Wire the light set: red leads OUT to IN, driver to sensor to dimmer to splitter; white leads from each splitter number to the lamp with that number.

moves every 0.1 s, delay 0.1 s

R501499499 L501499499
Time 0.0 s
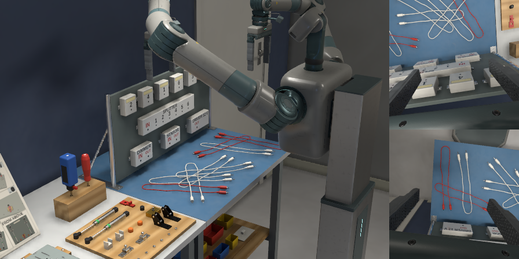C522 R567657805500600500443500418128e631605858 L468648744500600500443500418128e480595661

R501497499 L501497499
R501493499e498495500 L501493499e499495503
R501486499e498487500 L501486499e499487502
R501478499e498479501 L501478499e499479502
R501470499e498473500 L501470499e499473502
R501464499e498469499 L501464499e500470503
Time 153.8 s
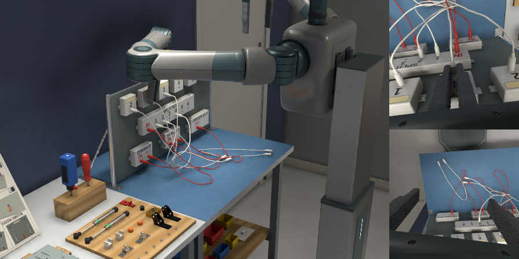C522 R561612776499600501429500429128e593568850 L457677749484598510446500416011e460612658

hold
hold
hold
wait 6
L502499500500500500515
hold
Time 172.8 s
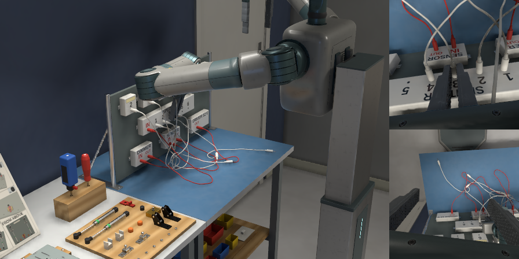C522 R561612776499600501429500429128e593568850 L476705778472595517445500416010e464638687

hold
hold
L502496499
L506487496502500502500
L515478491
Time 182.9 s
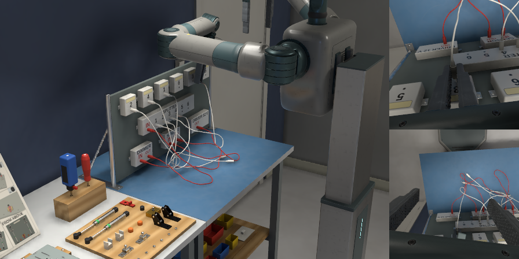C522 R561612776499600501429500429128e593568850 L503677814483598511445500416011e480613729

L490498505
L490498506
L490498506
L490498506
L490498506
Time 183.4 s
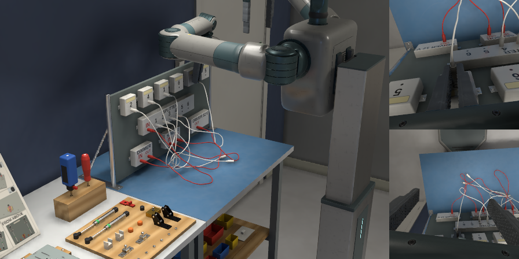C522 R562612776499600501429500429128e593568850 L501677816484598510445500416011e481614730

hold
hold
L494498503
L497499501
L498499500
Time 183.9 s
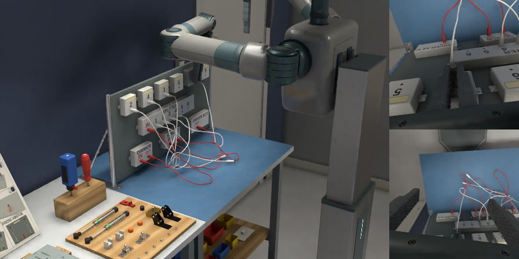C522 R562612775499600501429500429128e593568850 L501677816484598510445500416011e481614730

hold
hold
hold
hold
hold
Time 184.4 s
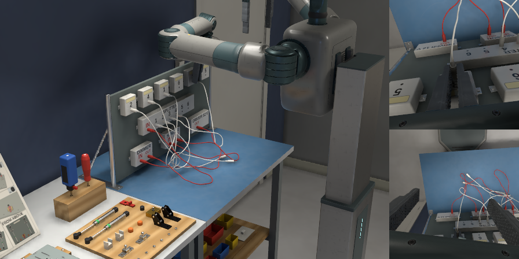C522 R561612776499600501429500429128e593568850 L501677816484598511445500416011e480614729

L500499499500500500500
hold
hold
hold
hold
hold
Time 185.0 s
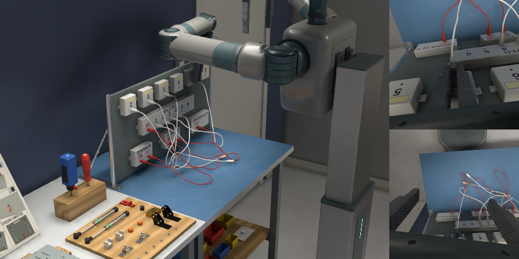C522 R561612776499600501429500429128e593568850 L501677816484598511445500416011e481614729

hold
hold
L501499498500500500515
hold
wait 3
L502493497501500501500
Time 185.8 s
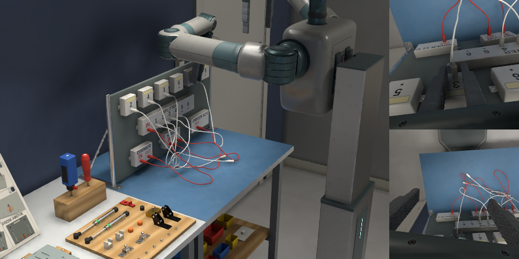C522 R561612776499600501429500429128e593568850 L501677816484598510445500416026e481614729

L505484496502500501500
L516476489
L530470480501500501500
L540479470501507501500
L543496464501517502500
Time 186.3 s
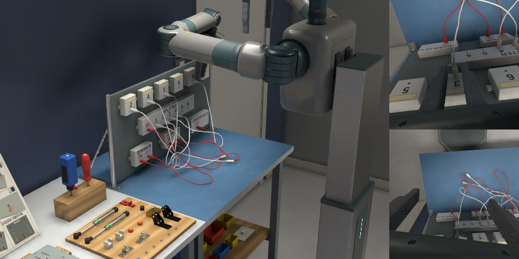C522 R561612776499600501429500429128e593568850 L506671812482598512445501416026e480611728

L538515463501527502500e486510480
L530528466501534501500e485518478
L522535469501537501500
L517538472502539501500
L514539474502539501500
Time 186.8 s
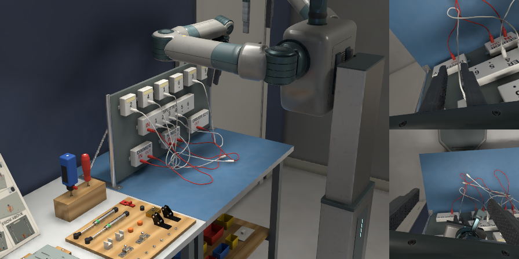C522 R561612776499600501429500429128e593568850 L519677800486597520418500442026e476613722

L513539476503539501500
L511540477503539500500
L510540478503539500500
L509541478503539500500e488527466
L509542478503539500500e490524468
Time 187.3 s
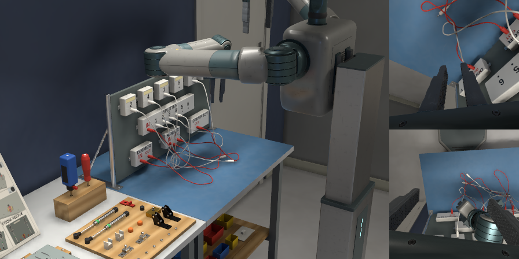C522 R561612776499600501429500429128e593568850 L523693791498596528400501491026e469625710

L509543478503539500500
L509544478503540499500
L509546478503540499500
L509549479503539498500
L509555479503539498500
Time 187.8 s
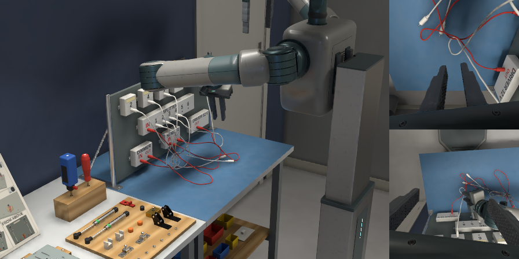C522 R561612776499600501429500429128e593568850 L526710784514595529410501543026e466634698

L508560480503538498500
L507560482503532498500
L505556486502524499500e506527495
L503542491502515499500
L502525496
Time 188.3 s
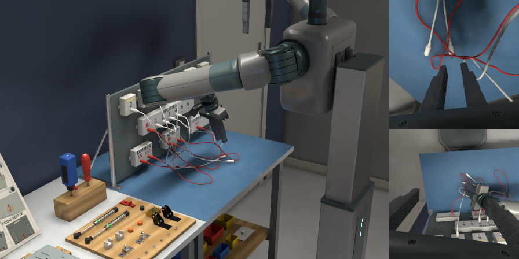C522 R561612776499600501429500429128e593568850 L528733777528593522436501577026e467646692

hold
hold
L501500499
hold
L501499499500500501493
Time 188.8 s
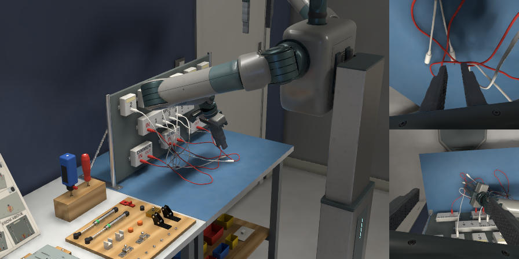C522 R561612776499600501429500429128e593568850 L529737776530593522439500580026e468649692

L505505502
L511513506500499500500
L515521509
L516527510
L513527509500499500500
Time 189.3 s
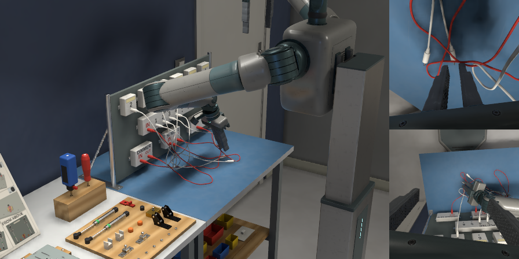C522 R561612776499600501429500429128e593568850 L532741778529593522439501579019e470652694

L510525506
L503519500
L496511494
L490505489
L486502487
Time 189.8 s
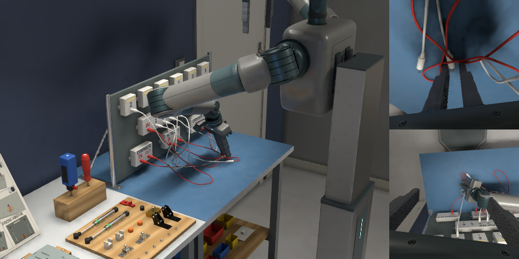C522 R561612776499600501429500429128e593568850 L533749780529593522438501579019e473658696

L487501488
L490501491
hold
hold
hold
